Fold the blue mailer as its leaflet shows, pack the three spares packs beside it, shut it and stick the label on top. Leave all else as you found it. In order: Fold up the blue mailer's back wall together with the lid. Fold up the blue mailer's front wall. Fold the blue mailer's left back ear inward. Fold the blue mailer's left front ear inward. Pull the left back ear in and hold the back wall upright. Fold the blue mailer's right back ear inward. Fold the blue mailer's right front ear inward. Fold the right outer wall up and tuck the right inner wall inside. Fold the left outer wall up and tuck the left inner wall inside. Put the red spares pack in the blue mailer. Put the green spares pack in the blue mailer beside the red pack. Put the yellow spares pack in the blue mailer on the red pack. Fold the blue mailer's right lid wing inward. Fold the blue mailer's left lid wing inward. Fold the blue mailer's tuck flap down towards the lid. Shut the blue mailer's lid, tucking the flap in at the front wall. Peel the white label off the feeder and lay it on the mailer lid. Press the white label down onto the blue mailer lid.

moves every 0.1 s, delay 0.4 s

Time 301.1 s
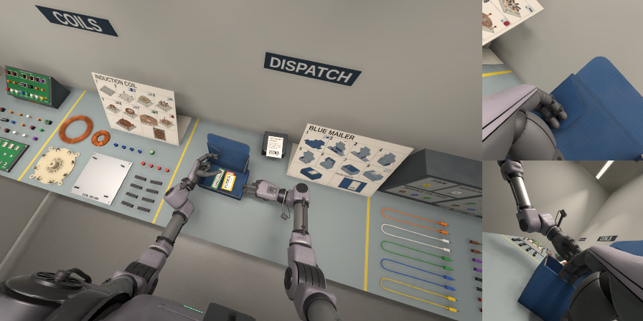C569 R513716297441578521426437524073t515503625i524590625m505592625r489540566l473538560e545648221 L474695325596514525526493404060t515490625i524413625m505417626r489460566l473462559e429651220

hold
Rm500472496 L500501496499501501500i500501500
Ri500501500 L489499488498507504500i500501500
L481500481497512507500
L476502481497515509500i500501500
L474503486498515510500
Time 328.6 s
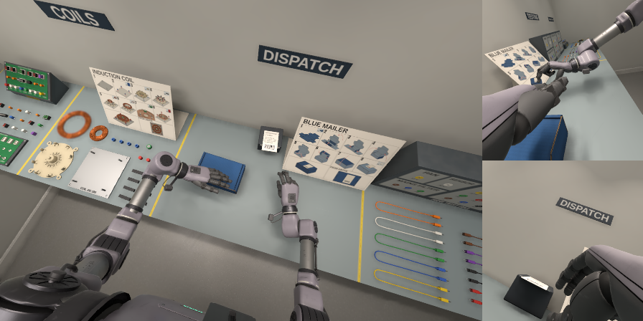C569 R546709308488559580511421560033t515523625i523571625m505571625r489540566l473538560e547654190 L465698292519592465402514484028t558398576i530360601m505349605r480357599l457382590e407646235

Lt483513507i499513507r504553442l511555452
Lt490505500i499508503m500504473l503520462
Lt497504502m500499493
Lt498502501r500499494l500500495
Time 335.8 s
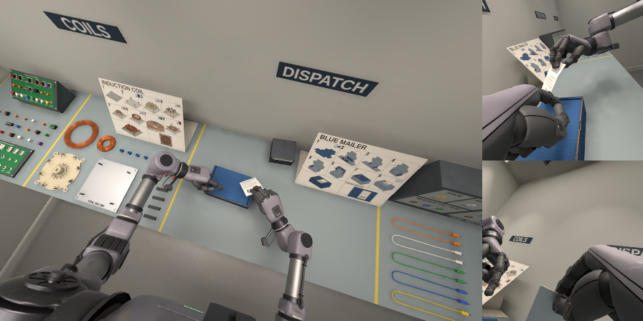C569 R511686289447548570488414550000t515541624i521553625m505554625r488543556l472540551e526650173 L462698294519592465402514484000t532422595i526390621m505460564r489463558l473464555e404647237

L529505481
L524503484
hold
R499500501
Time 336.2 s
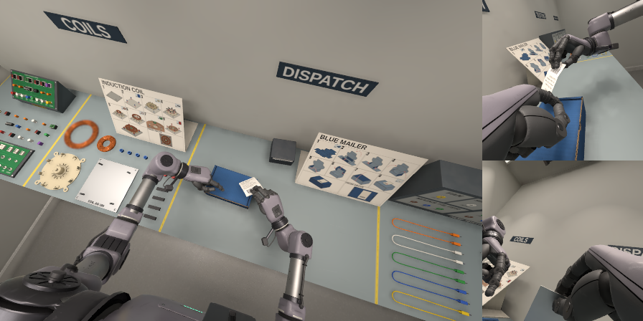C569 R511686289447548570488414550000t515541624i521553624m505554625r488543556l472540551e526650174 L465698292519592465402514484000t532422595i526390621m505460564r489463558l473464555e405648235

hold
hold
B499505494
B499515482
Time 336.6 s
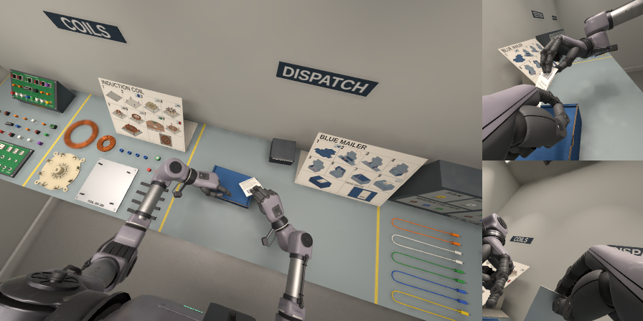C569 R511686289447548570488414550000t515541624i521553624m505554625r488543556l472540551e526650174 L470699288519592465402514484000t532422595i526390621m505460564r489463558l473464555e409649232

B498527469
L498500501 B498538457
B497548446
B498555439
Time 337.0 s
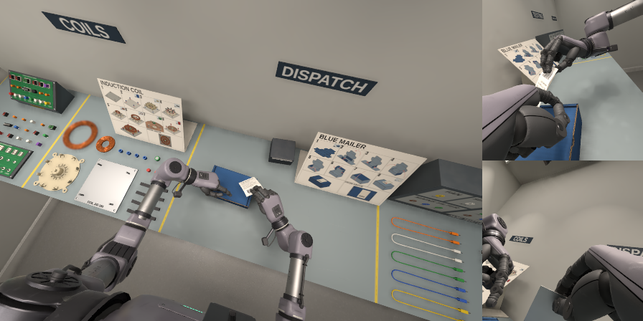C569 R511686289448548571488414550000t515541624i521553624m505554625r488543556l472540551e524650173 L471699289518592465402514485000t532422595i526390621m505460564r489463558l473464555e407649234

B498560432
B498566425
B498567424
B498568423
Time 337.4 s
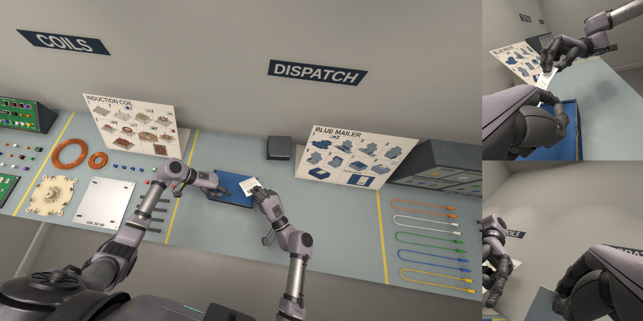C569 R509685286451548573491414551000t515541624i521553624m505554625r488543556l472540551e521650171 L469699288517592464402514489000t532422595i526390621m505460564r489463558l473464555e406649233

B499565425
B499562428
B498557434
B498549444
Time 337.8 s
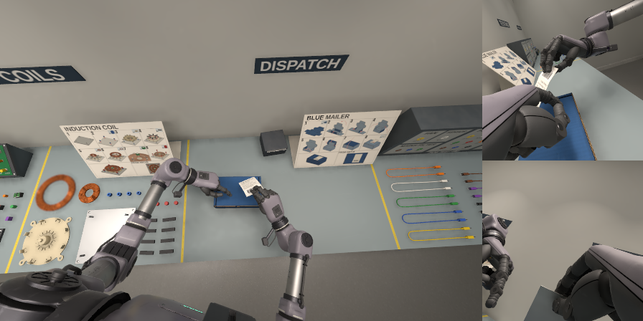C568 R512684287451548572491414551000t515541624i521553624m505554625r488543556l472540551e521648171 L471697289517592464402514489000t532422595i526390621m505460564r489463558l473464555e407647236

B498542453
B498532464
Rm500498499 B498521476
B499509489
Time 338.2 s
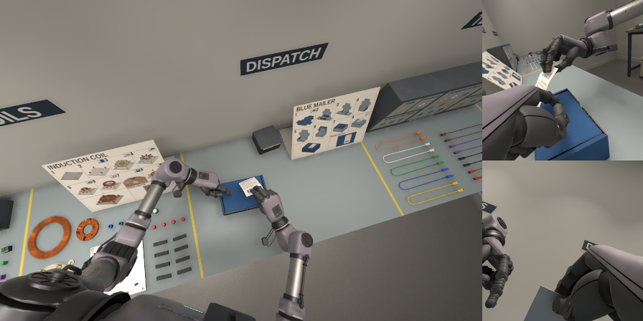C569 R514687289451548572491414551000t515541624i521553624m505554625r488543556l472540551e526651173 L474700290517592464402514489000t532422595i526390621m505460564r489463558l473464555e411651236

hold
hold
hold
hold
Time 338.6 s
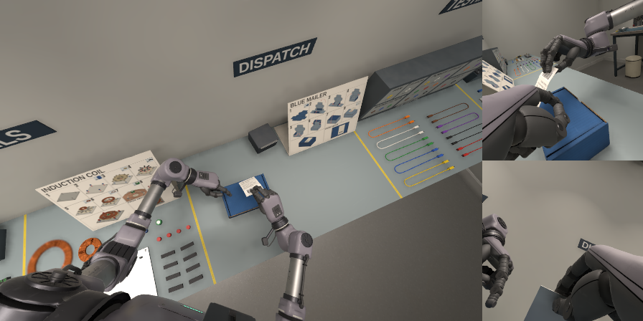C569 R516682288447548570488414550000t515541624i521553624m505554625r488543556l472540551e531646172 L476695287519592465402514484000t532422595i526390621m505460564r489463558l473464555e415646231

R498515501499504501500 L498510516
R496528502498507501500 L497518529
R497526501498505500500 L498512523
R500520497497502499500
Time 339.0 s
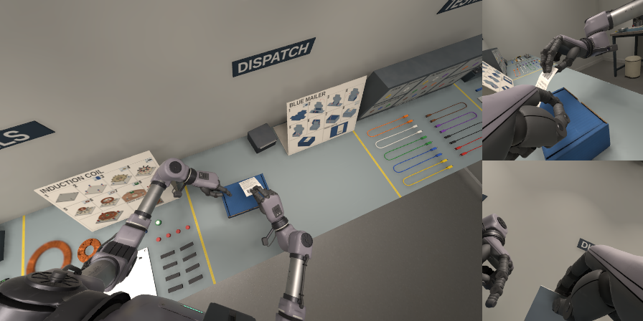C569 R517682288447548570488414550000t515541624i521553624m505554625r488543556l472540551e532646172 L476695287519592465402514484000t532422595i526390621m505460564r489463558l473464555e415646231

R503516492496500499500
R504514491496500499500
R503514491495500498500
R503515491494500498500
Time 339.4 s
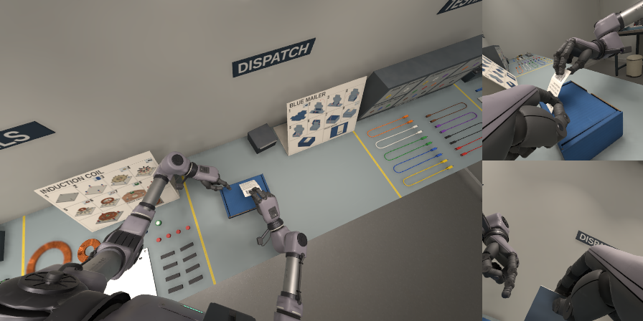C569 R516692288452550572491416553000t515541624i521553624m505554625r488543556l472540551e533647174 L475700295519592465402514484000t532422595i526390621m505460564r489463558l473464555e418646238

R502515493494500498500
R502514495494500498500
R501509497496500498500
hold
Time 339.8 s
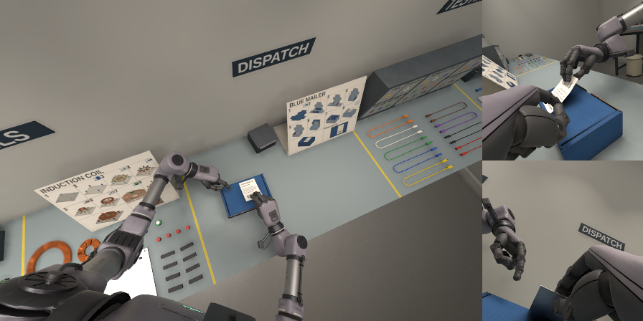C569 R517700284453557567490421560000t515541624i521553624m505554625r488543556l472540551e534647173 L475700295519592465402514484000t532422595i526390621m505460564r489463558l473464555e418646238

hold
hold
hold
hold
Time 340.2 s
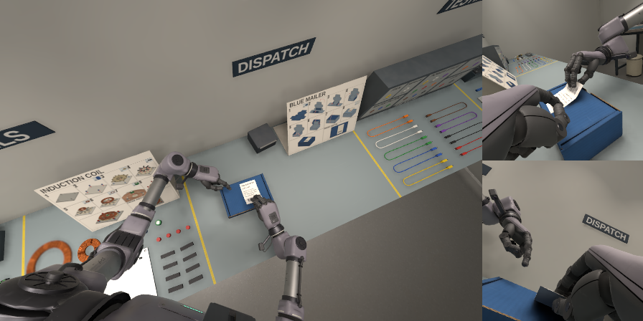C569 R518703283454561564488424564000t515541624i521553624m505554625r488543556l472540551e534647172 L476700295519592465402514484000t532422595i526390621m505460564r489463558l473464555e418646238

R501500500
hold
hold
L520507508
L538514515
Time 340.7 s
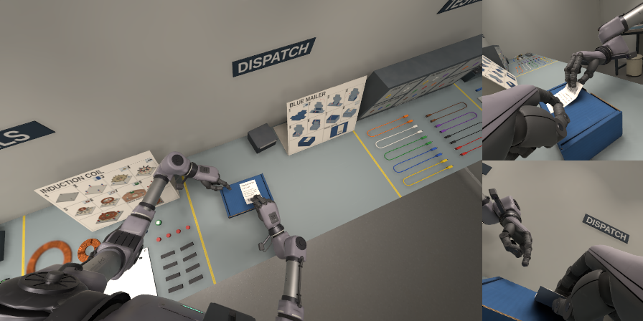C569 R518703283454561564488424564000t515541624i521553624m505554625r488543556l472540551e534647172 L475700295519592465402514484000t532422595i526390621m505460564r489463558l473464555e418646238

L544516517
L535516514
L522516509
L512516504
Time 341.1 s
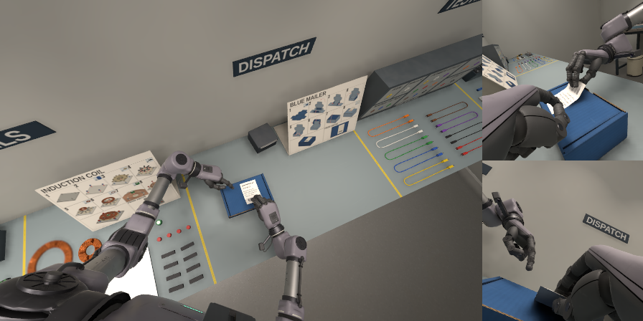C569 R518703283454561564488424564000t515541624i521553624m505554625r488543556l472540551e534647172 L484703298519592465402514483000t532422595i526390621m505460564r489463558l473464555e426647242

L505516501
L505515502
L502511501
L500508499500499502500
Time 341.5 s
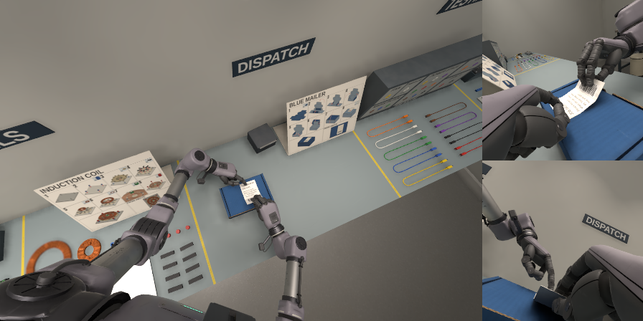C569 R518703283454561564488424564000t515541624i521553624m505554625r488543556l472540551e534647172 L494710302519592465402514484000t532422595i526390621m505460564r489463558l473464555e436646248

hold
L500505498i499506503
L500498498i499507503
L501491496i499508503
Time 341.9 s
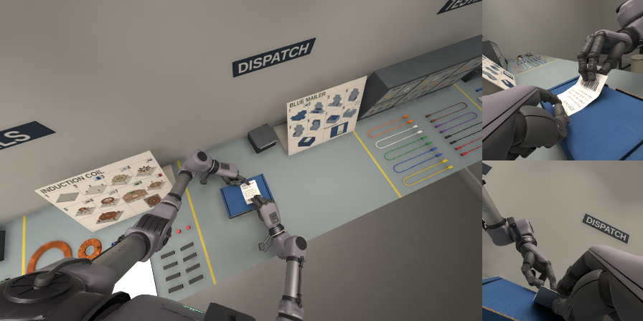C569 R518703283454561564488424564000t515541624i521553624m505554625r488543556l472540551e534647172 L495713303521591465403517484000t532422595i527384619m505460564r489463558l473464555e437646250

L504492488i499508503
L506496481
L505504485i500499500
L502508494i500497499
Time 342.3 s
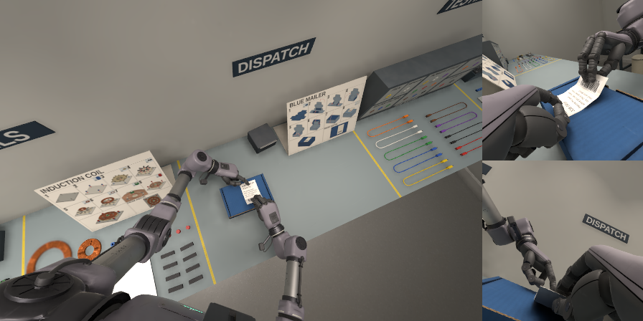C569 R518703283454561564488424564000t515541624i521553624m505554625r488543556l472540551e534647172 L496711302520592465403515483000t532422595i527389621m505460564r489463558l473464555e437646248

L500510499
L500511499i500499499
L500510499
hold
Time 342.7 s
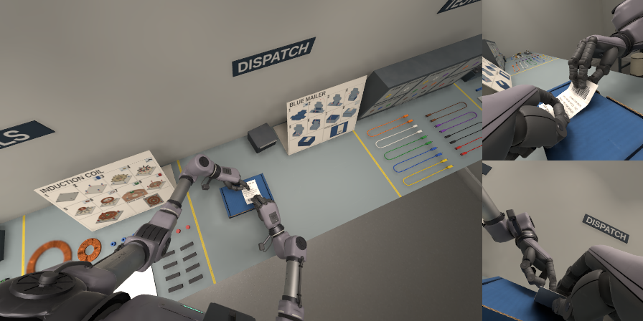C569 R518703283454561564488424564000t515541624i521553624m505554625r488543556l472540551e534647172 L497712297520592465402514483000t532422595i526389621m505460564r489463558l473464555e437648243

Li500504502
Li499507503
Li499508503
Li499509504
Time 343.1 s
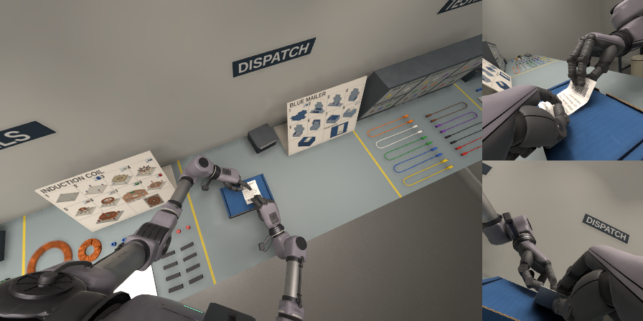C569 R518703283454561564488424564000t515541624i521553624m505554625r488543556l472540551e534647172 L497713297522591465403517484000t532422595i527385619m505460564r489463558l473464555e437648244

R501499500t501503499i500497499 Li499509504
R501498500t500501500i500499500m500499500 Li499510504
R501497499t500499500i500501500m500501500 Li499509504
R502497494 Li499510504
